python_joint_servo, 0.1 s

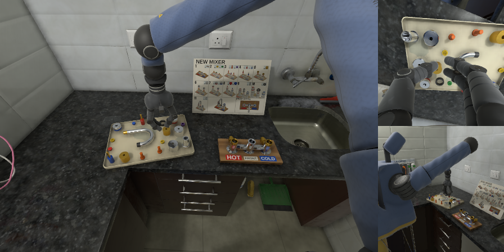R joints 119 13 -119 109 -60 20 89, 678 53 114, -1 0 -100, -10 100 0, 12, tips 0 -18 176, 15 17 178, -15 17 178. Torso joints 659. Base. Head -6 44. Camera 139 -11 619, 71 -7 -70, -10 -99 0
arm.servo_j([2.072, 0.220, -2.075, 1.904, -1.051, 0.342, 1.550])
arm.gripper.move(0.012)
arm.move_thumb(0.000, -0.018, 0.176)
arm.move_index(0.015, 0.017, 0.178)
arm.move_middle(-0.015, 0.017, 0.178)
torso.move(0.659)
base.move(0.000, 0.000, 0.000)
head.move(-0.102, 0.766)

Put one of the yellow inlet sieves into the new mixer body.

arm.servo_j([2.031, 0.219, -2.066, 1.909, -1.061, 0.293, 1.703])
arm.gripper.move(0.013)
arm.move_thumb(0.000, -0.018, 0.177)
arm.move_index(0.015, 0.017, 0.179)
head.move(-0.100, 0.766)
